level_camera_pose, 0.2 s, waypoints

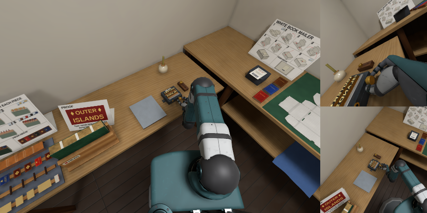R 160 888 624, -57 25 79, 82 11 56, 17, tips 13 24 124, 17 68 125, 7 45 70. Base. Head -2 58. Camera 923, 0 85 53, 100 0 0
R540722406443525579582511556017t500500500i500500500m500500500 B500500500 E500500

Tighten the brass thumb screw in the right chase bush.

R540722406444525579582511556002t487511499i513489499m500500499
